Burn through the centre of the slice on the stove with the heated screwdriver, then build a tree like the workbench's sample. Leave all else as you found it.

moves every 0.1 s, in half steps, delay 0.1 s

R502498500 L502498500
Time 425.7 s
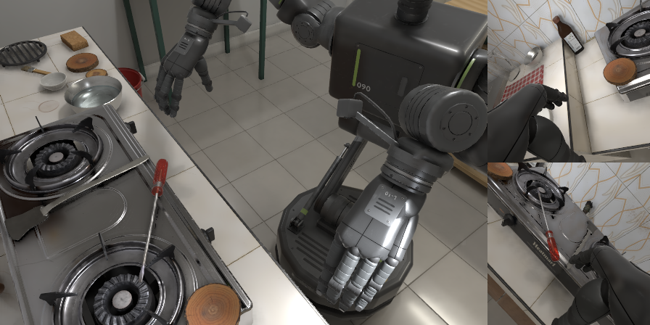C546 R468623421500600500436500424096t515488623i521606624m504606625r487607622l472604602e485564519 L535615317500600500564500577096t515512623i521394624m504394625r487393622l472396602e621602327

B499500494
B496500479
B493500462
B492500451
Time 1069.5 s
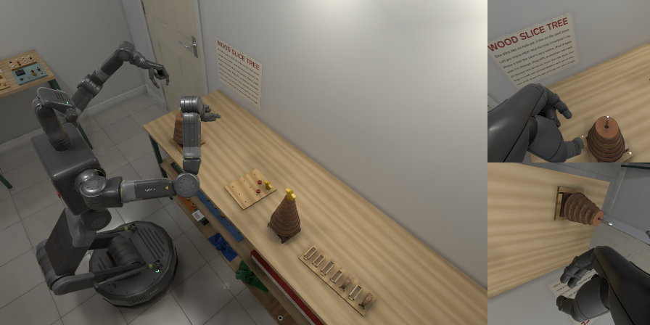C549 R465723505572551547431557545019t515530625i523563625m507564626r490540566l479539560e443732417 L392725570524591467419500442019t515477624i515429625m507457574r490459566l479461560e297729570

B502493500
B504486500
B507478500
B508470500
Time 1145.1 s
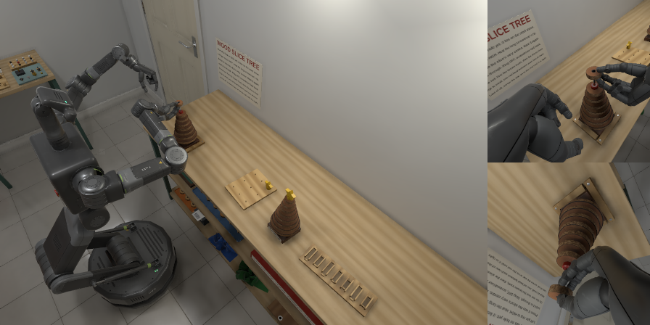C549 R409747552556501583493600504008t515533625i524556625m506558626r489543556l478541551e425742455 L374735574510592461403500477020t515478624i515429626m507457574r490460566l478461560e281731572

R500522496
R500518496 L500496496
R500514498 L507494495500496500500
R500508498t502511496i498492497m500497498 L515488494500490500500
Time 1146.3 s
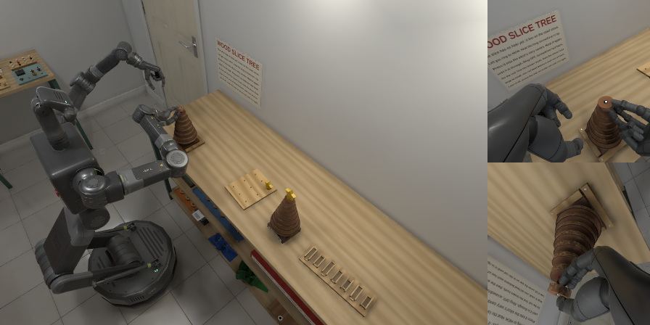C549 R408753550556501583493600504019t515528625i524562626m506563625r490542557l478540552e425746453 L387728572520591465413500450020t515478624i515429626m507457574r490460566l478461560e290726572

R490500483t500502500r500499504l501499503 L523482491500484500500
R488492480r500499507l501500505 L519486492500486500500
R486480478500502502500 L511490495
R485470476r500499504l501500504
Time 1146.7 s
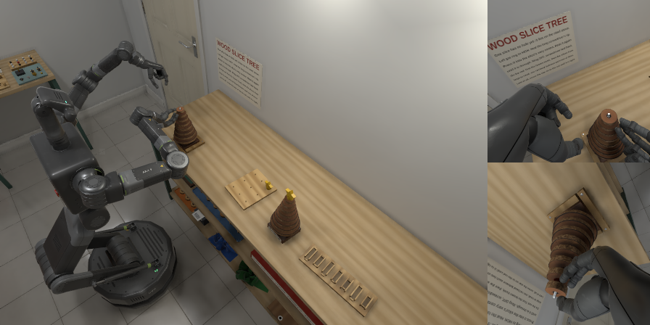C549 R406752546557501582493600504018t515530625i524563626m506563625r490541564l479539557e426745453 L391725571523591467418500442020t515478624i515429626m507457574r490460566l478461560e293724572

R485460476503506506500r500500502
R488458478504510515500
R503462476506514521500r500500501
R521468472505516525500e512488487
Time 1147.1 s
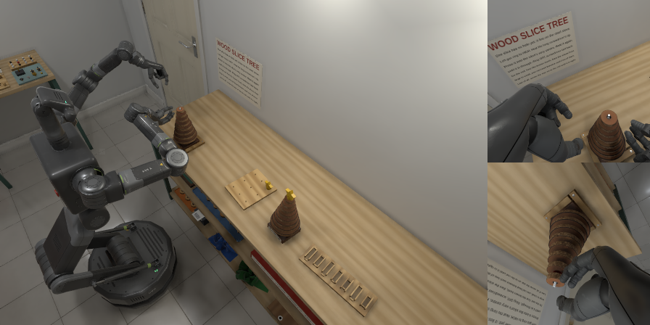C549 R404744542562505579484598507018t515530625i524563626m506563625r490541566l479539559e426743454 L391725571523591467418500442020t515478624i515429626m507457574r490460566l478461560e293724572

R547470463507518529500e528478465
R566470453506520531500e541464444 L500498496
R577468449508520531500e540474436
R581466447509520529500
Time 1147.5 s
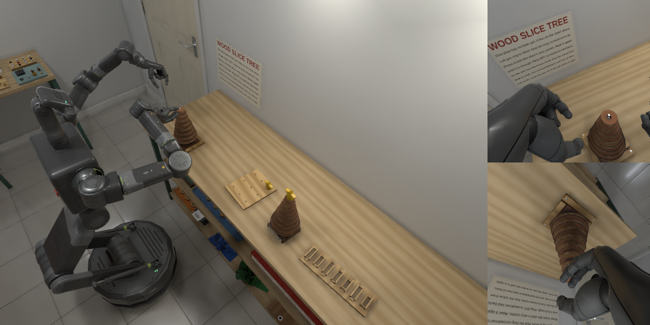C549 R417738533570515570465592515018t515530625i524563626m506563625r490540566l479539559e433737443 L391725571523591467418500442020t515478624i515429626m507457574r490460566l478461560e293724572

R581470447507520529500
R581470449507520529500
R583468449506520531500
R583468447506520531500
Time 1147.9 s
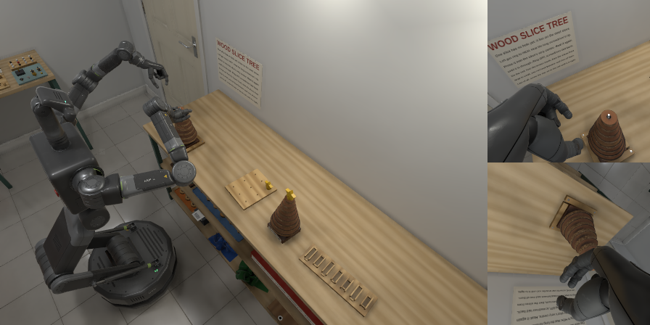C549 R434733522574528561448581526018t515530625i524563626m506563625r490540566l479539559e438738431 L391725571523591467418500442020t515478624i515429626m507457574r490460566l478461560e293724572

R583468445507520529500
R583468445507520529500
R583468447507520529500
R578468451507518527500
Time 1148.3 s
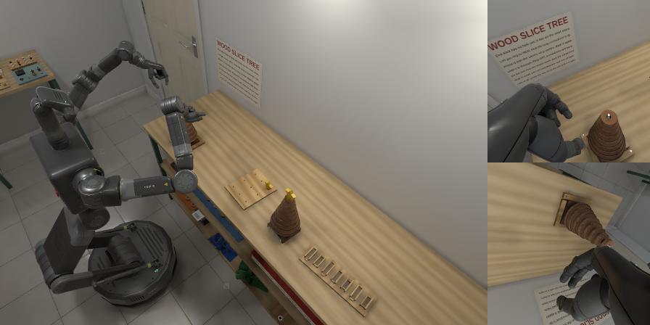C549 R450728512575540553437569536018t515530625i524563626m506563625r490540566l479539559e440737424 L391725571523591467418500442020t515478624i515429626m507457574r490460566l478461560e293724572

R568472456507516523500
R553478464506514519500
R529486479503508510500
R509494493
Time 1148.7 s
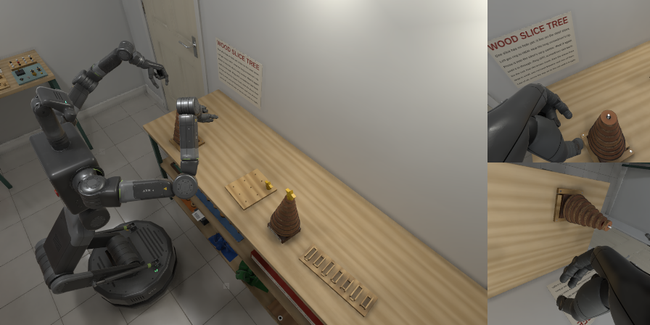C549 R463723504573550547432556547018t515530625i524563626m506563625r490540566l479539559e441735418 L391725571523592467418500442020t515478624i515429626m507457574r490460566l478461560e293724572

hold
R498498500
B500500501
B504497509
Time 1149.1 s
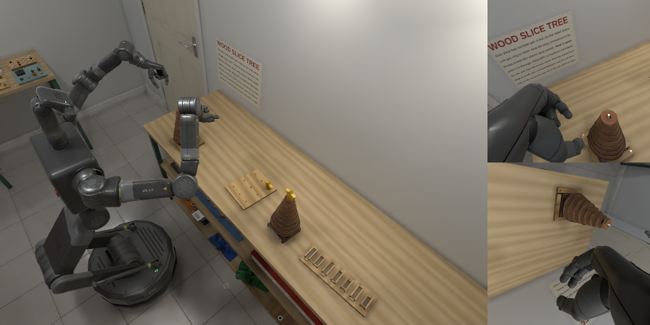C549 R463723504573550546432556547018t515530625i524563626m506563625r490540566l479539559e441734418 L391725571523592467418500442020t515478624i515429626m507457574r490460566l478461560e293724572

B510492525
B516487543
B521484556
B526481564
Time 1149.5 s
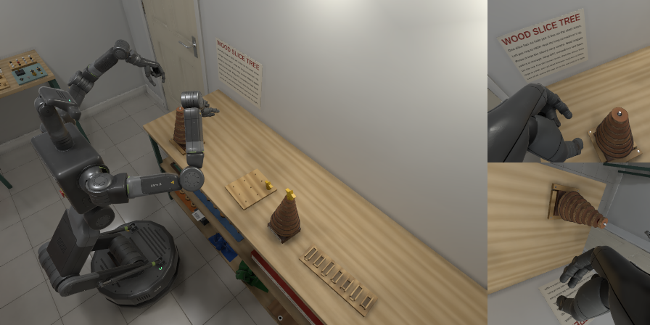C549 R463723516569550553428556540018t515530625i524563626m506563625r490540566l479539559e447735426 L385725577526591469424500435020t515478624i515429626m507457574r490460566l478461560e289724570

B528480569
B526481566
B522484557
B516488543
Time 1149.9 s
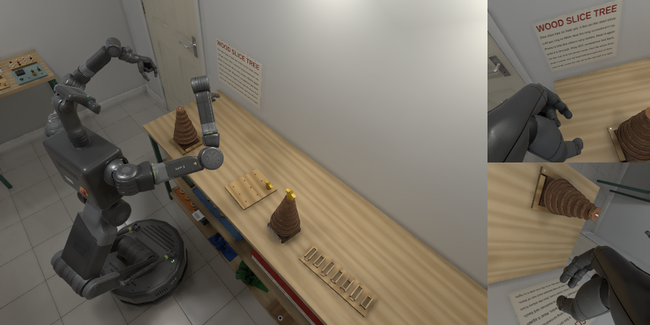C549 R460723548556551566421556524018t515530625i524563626m506563625r490540566l479539559e464734459 L372725590532592475439499421020t515478624i515429626m507457574r490460566l478461560e277724562

B510493527
hold
hold
hold
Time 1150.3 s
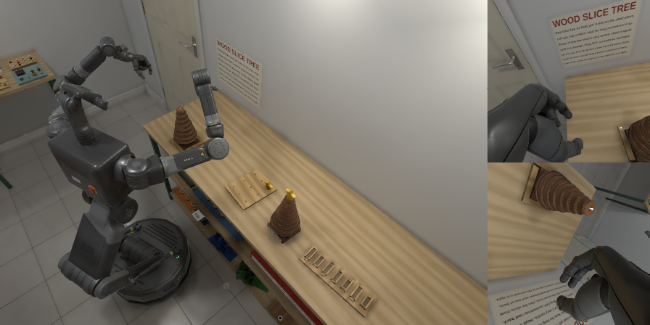C549 R458723554553550569420556520018t515530625i524563626m506563625r490540566l479539559e466734466 L367725592533592477443500418020t515478624i515429626m507457574r490460566l478461560e274723560

hold
hold
hold
hold
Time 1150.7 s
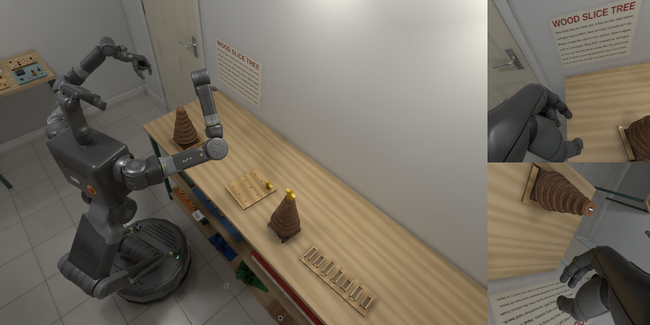C549 R458723554553550568420556520018t515530625i524563626m506563625r490540566l479539559e466734466 L367725592533592477443500418020t515478624i515429626m507457574r490460566l478461560e274724560

hold
R508504487504508504500
R517510478507516511500t500496500i500504500m500504500
R526518469508522515500
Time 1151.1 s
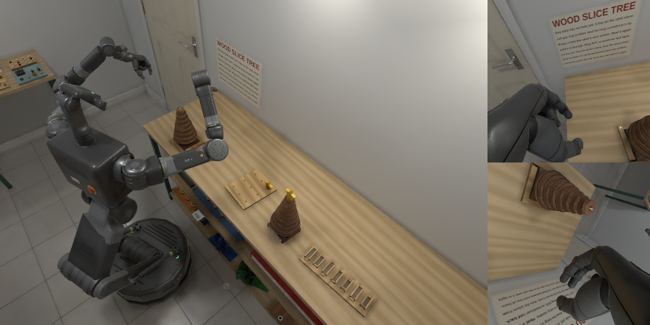C549 R459724552555551567419553526020t515530625i524564626m506564625r490540566l479539559e467737463 L367725592533591477443500418020t515478624i515429626m507457574r490460566l478461560e274724560

R533520462510526517500
R535522458512530520500
R535522458512530520500 L500498498
R535524458512530520500
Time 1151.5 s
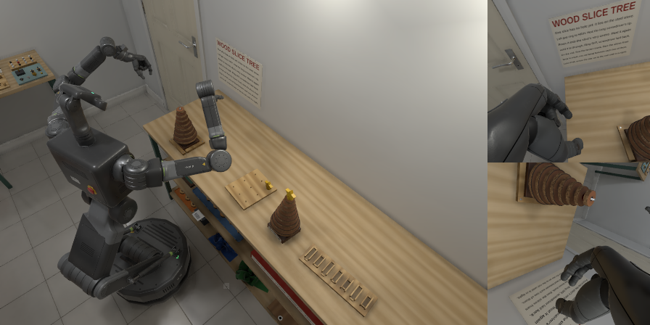C549 R466729545560553560420541544026t514526625i524567626m506567625r490540566l479539559e470742456 L367725592533592477443500418020t515478624i515429626m507457574r490460566l478461560e274724560

R535524458512530522500
R535524458512530522500
R535524458512532520500
R535524458512532520500
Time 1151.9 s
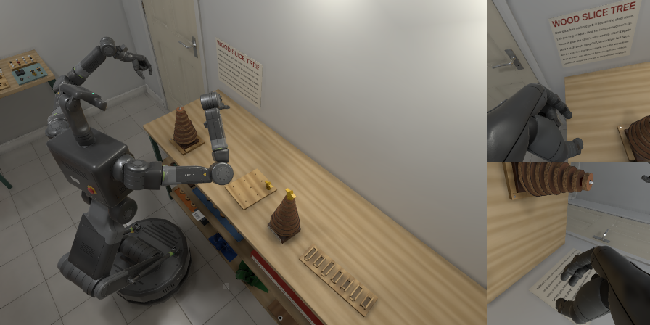C549 R474735535564558550428522566026t514526625i524567626m506567625r490540566l479539559e473749441 L367725592533592477443500418020t515478624i515429626m507457574r490460566l478461560e274724560

R535524460510530519500
R537522460510530519500
R537522458512532522500
R535524458512532522500
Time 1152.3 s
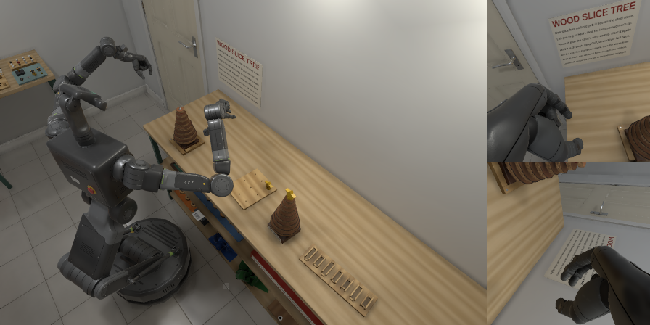C549 R482741526565565540443506582026t514526625i524567626m506567625r490540566l479539559e473753428 L367725592533592477443500418020t515478624i515429626m507457574r490460566l478461560e274724560

R535524458512530520500
R535522458512530520500
R537522458512532520500
R537524460512532520500
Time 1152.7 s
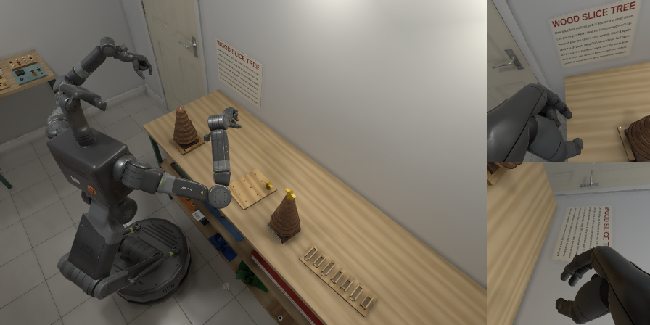C549 R490746517563571531464492593026t514526625i524567626m506567625r490540566l479539559e472755416 L367725592533592477443500418020t515478624i515429626m507457574r490460566l478461560e274724560

R535524460512530520500
R535522458512530522500
R537522456510532519500
R537522458510532519500e487510460
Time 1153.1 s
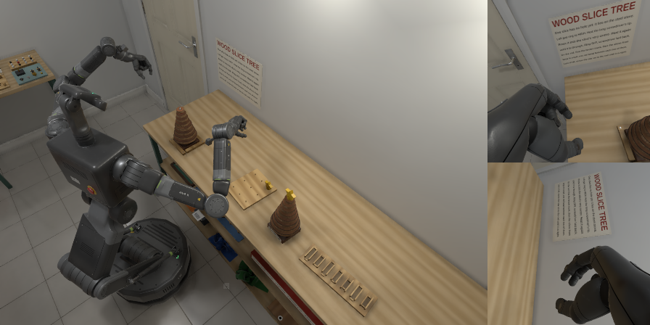C549 R497751509558577525484481597026t514526625i524567626m506567625r490540566l479539559e470755408 L367725592533592477443500418020t515478624i515429626m507457574r490460566l478461560e274724560

R535522458512530520500e485514470
R537524458512530522500
R537524458512532520500
R537524458510532519500
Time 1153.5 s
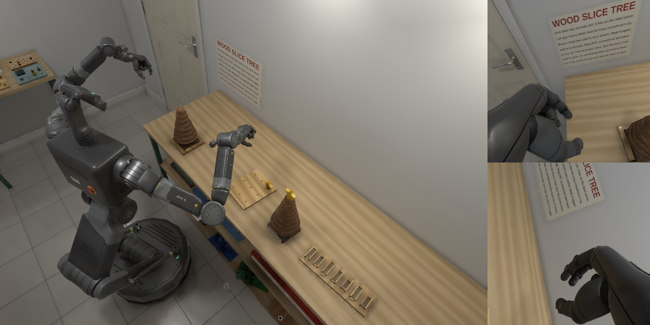C549 R506758499550584519513471595026t514526625i524567626m506567625r490540566l479539559e466759399 L367725592533592477443500418020t515478624i515429626m507457574r490460566l478461560e274724560

R537524458510532519500
R537522458512530520500
R537522458512530520500
R537524458510532521500
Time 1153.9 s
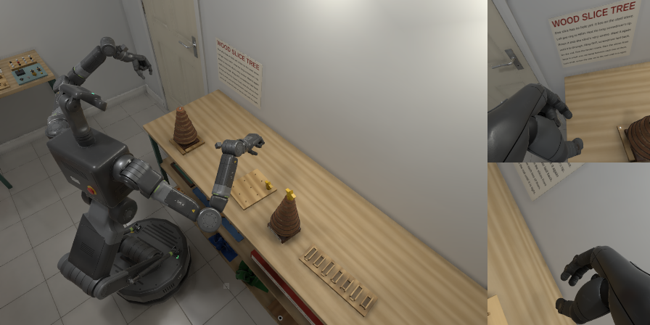C549 R513763491542589516535467588026t514526625i524567626m506567625r490540566l479539559e463763398 L367725592533592477443500418020t515478624i515429626m507457574r490460566l478461560e274724560

R537524456510532521500
R537522456512532520500
R537524458512530520500
R535526460510530517500
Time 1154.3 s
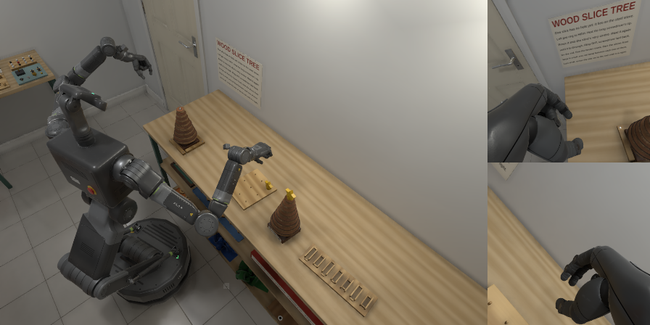C549 R521768482532594516559468574026t514526625i524567626m506567625r490540566l479539559e460769397 L367725592533592477443500418020t515478624i515429626m507457574r490460566l478461560e274724560

R531530463508526517500
R524540471507522513500
R518552480505516509500
R509562489504508504500
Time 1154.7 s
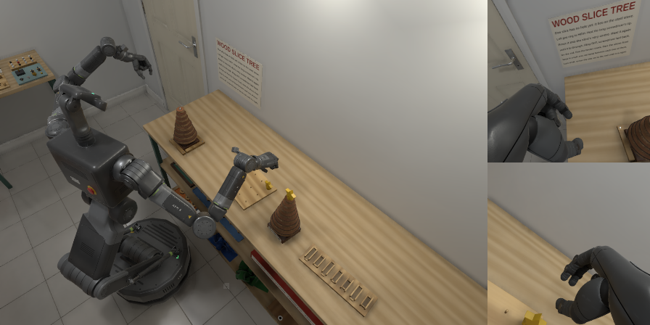C549 R527777475523596516575471560026t514526625i524567626m506567625r490540566l479539559e457774397 L367725592533592477443500418020t515478624i515429626m507457574r490460566l478461560e274724560

R503564494502504502500
R498560498
R498546500
R498526500
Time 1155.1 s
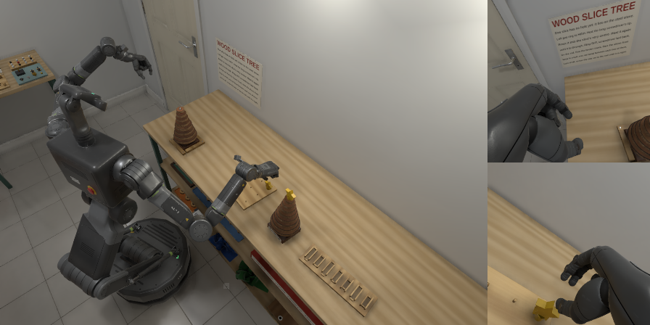C549 R528791474522596517577472558026t514526625i524567626m506567625r490540566l479539559e451781397 L367725592533592477443500418020t515478624i515429626m507457574r490460566l478461560e274724560

hold
hold
hold
hold
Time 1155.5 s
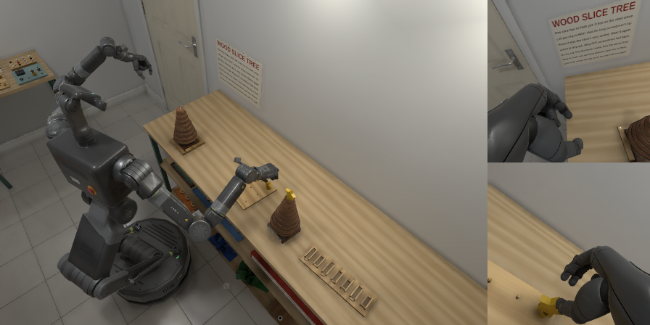C549 R528792474522596517577472558026t514526625i524567626m506567625r490540566l479539559e451782397 L367725592533592477443500418020t515478624i515429626m507457574r490460566l478461560e274724560

hold
R496494504
hold
hold
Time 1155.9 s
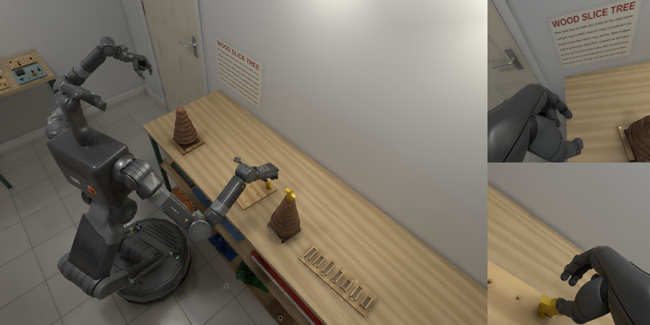C549 R528792474522596517577472558026t514526625i524567626m506567625r490540566l479539559e451782397 L367725592533592477443500418020t515478624i515429626m507457574r490460566l478461560e274724560

hold
R498510496
R499522490
R499530488
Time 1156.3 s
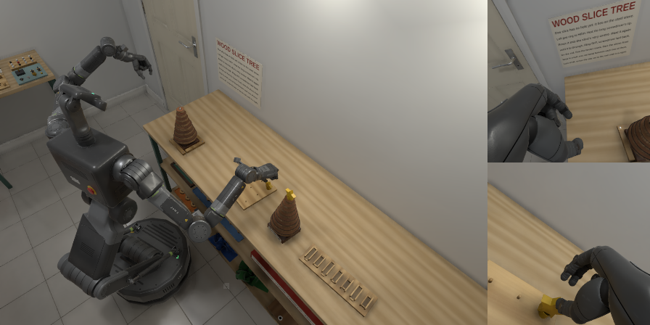C549 R528794474522596517577472558026t514526625i524567626m506567625r490540566l479539559e450783397 L367725592533592477443500418020t515478624i515429626m507457574r490460566l478461560e274724560

R499532488
R499530492
R498524496
R498520500
